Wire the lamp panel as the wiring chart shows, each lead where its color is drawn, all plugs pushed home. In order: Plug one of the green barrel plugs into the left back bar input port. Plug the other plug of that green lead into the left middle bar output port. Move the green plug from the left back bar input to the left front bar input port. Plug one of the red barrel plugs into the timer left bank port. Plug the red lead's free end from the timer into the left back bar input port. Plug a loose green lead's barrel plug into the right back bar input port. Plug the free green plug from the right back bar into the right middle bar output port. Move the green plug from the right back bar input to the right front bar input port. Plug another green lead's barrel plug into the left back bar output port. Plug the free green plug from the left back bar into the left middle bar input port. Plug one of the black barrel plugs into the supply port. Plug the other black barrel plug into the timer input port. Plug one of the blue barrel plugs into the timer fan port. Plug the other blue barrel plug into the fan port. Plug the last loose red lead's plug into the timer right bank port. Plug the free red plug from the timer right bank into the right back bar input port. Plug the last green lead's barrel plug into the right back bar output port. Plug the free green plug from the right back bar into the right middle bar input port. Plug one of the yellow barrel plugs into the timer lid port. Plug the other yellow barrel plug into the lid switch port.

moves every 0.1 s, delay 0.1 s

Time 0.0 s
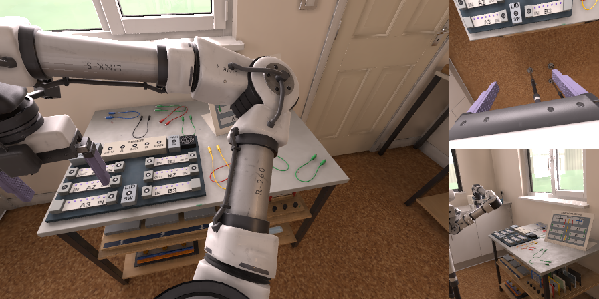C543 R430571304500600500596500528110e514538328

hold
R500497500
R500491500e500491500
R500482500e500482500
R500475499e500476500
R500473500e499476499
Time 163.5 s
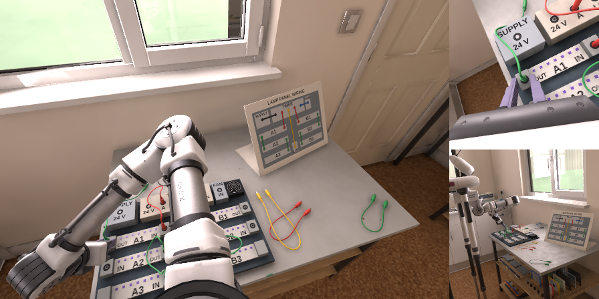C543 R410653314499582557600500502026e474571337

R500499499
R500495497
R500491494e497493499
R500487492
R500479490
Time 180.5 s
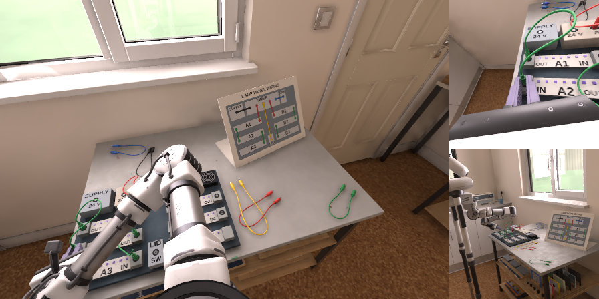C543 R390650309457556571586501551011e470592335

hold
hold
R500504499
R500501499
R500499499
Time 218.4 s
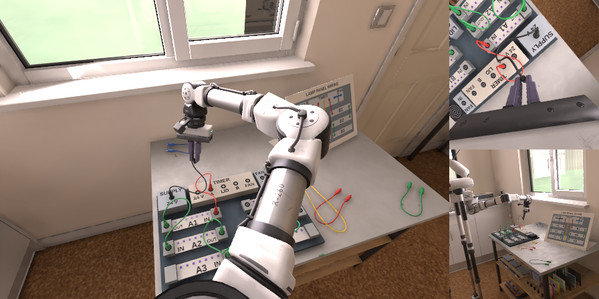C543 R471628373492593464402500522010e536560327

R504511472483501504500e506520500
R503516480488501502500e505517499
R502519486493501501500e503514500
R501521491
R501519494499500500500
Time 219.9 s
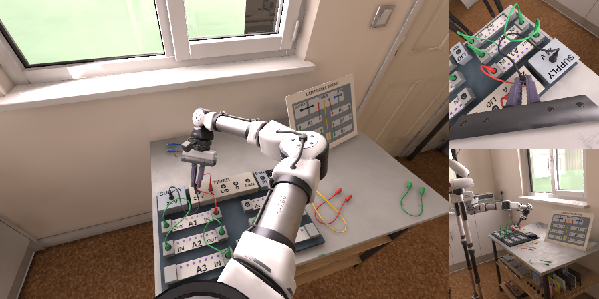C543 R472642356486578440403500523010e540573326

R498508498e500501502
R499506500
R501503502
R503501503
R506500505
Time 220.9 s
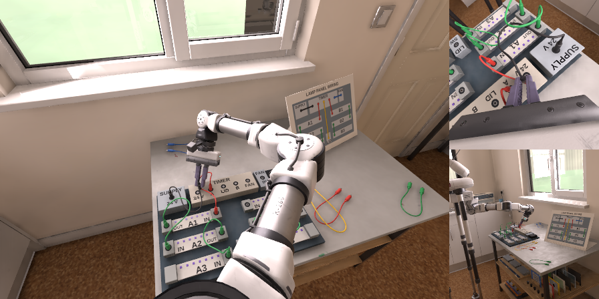C543 R476645360486578440403500523010e539576327

R504500504
R501499501
R497496497e500495500
R495493494e501491499
R493492492
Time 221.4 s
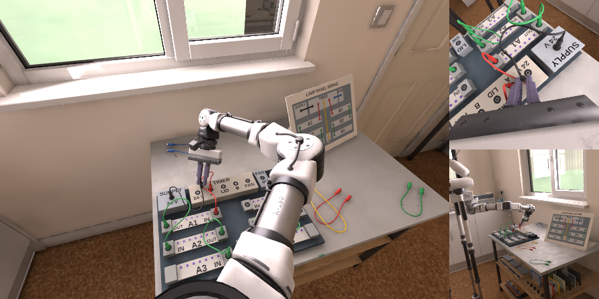C543 R477644361486578440403500523010e539576327

R492492491
R493493493
R495496496
R497498498
hold
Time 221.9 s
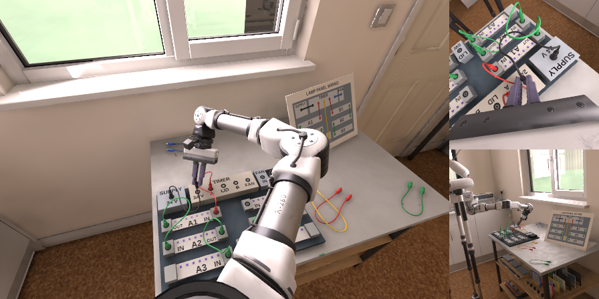C543 R474640358486578440403500523010e539572326

hold
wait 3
R501501500
hold
hold
hold
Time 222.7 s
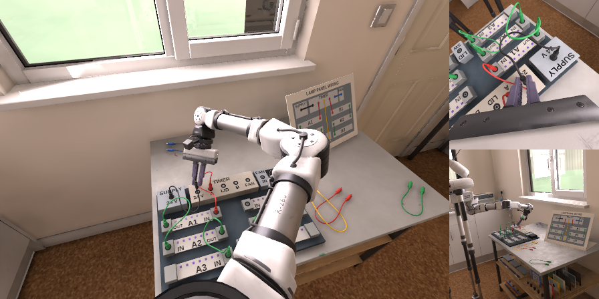C543 R474640358486578440403500523010e540572326

R500502500
R500505500
R500506500
R500506500
R500506500
R500506500
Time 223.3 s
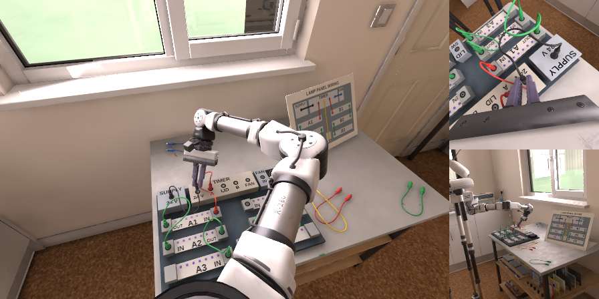C543 R474643358486578440403500523010e539573326

R500506500
R500507500
R500508500
R500510500
R500511500
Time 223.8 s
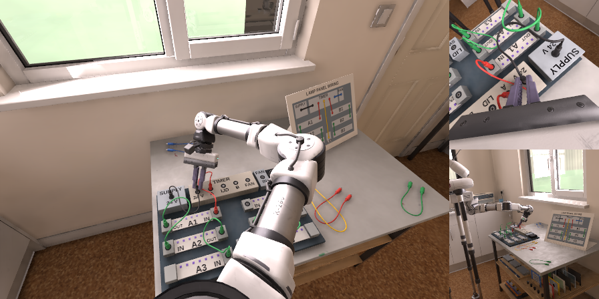C543 R474645358486578439403500523010e539576327

R500512500e500502500
R500511500
hold
hold
R500504500
R500501500
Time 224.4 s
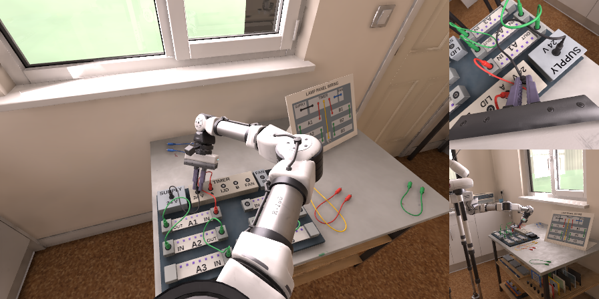C543 R474647358485578439403500523010e538576328

R500499500
R500498500
hold
hold
R500500500
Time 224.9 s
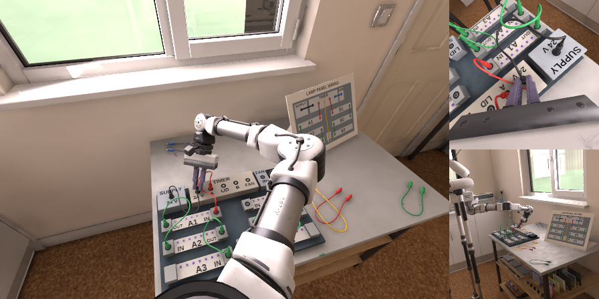C543 R474647358486579440403500523010e539576327

hold
hold
hold
R500500500500500500516
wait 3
R500498501
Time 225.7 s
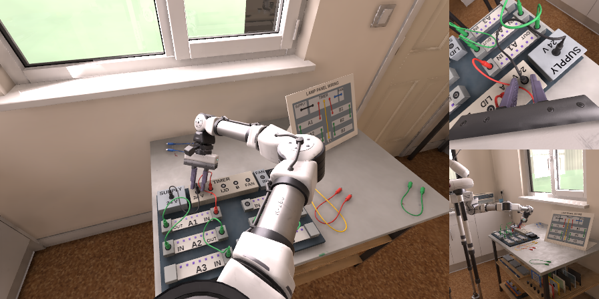C543 R474647358486578440403500523026e539576327

R501494503
R502490506
R502486509500501501500
R502482511500503501500
R501476511500507500500e502488498
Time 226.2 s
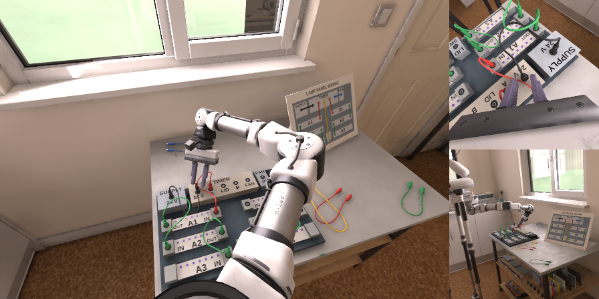C543 R474642360484578440403499524026e539575327

R500471510500512500500e506482495
R499468508500517500500
R498466505500521500500
R496465503500524500500e521480483
R495464502500526500500e522477480
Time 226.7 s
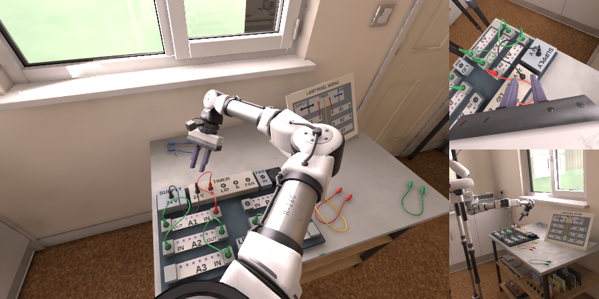C543 R474626364469579447413499550026e543567324

R495463502500528500500e522476478
R495464501499528500500e523481476
R493468498499528500500e524491476
R491474496500526501500e523494476
R490480495500523501500e519497479
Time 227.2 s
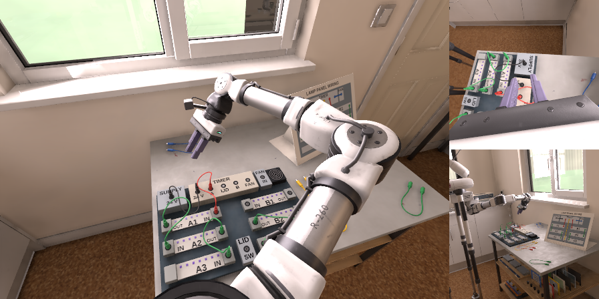C543 R471609365448579467447500585026e555557313

R491485495500519500500e515498483
R492492495500514500500
R493496495500509501500
hold
R499500499500501500500
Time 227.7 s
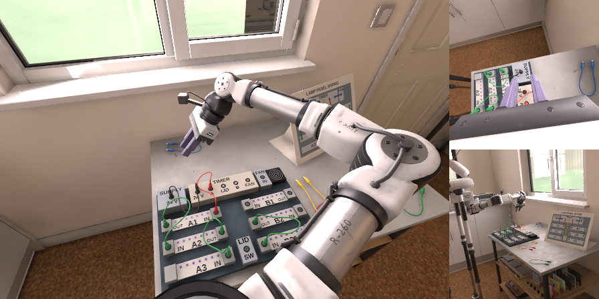C543 R466603362440578483471499596026e562556304

hold
hold
B500498500
B500492500
B500483500
B501474500
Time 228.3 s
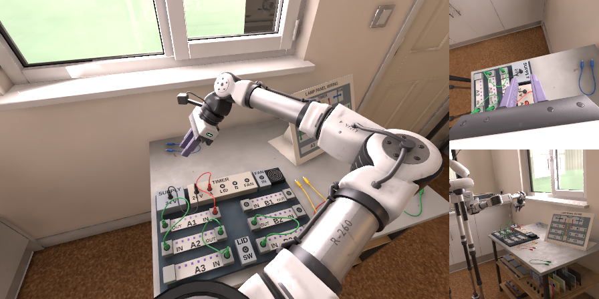C543 R467604362441579483471500596026e561555304

B501468501
B501465501
B500466501
B500471500
B500479500
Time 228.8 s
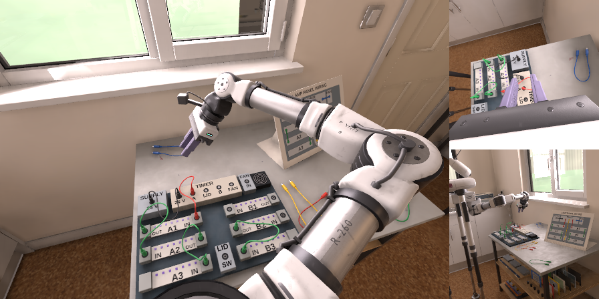C543 R466604362441578483471500596026e560555304

B501489500
hold
hold
hold
hold
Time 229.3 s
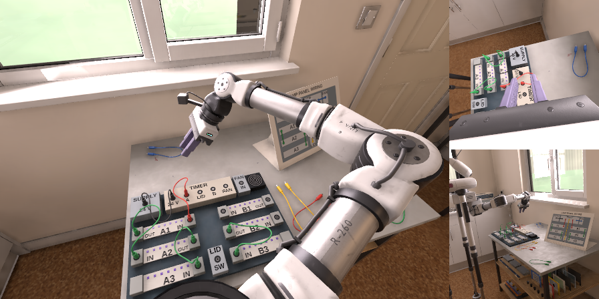C543 R467604362441579483471500596026e562556304

hold
hold
R499500501500501500500
R498500502499503500500
R497500505497505500500e499504503
R496500507496507500500e498507505
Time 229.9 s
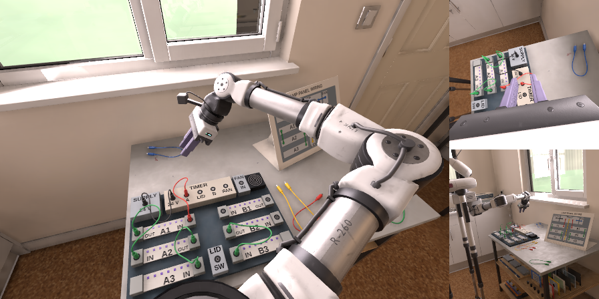C543 R466604362440578483474501597026e562555304

R494500510495509500500e497508506
R492500511494512500500e496508507
R491499514492514500500e496511508
R491500516491516501500e495514510
R489501518489518501500e494514510
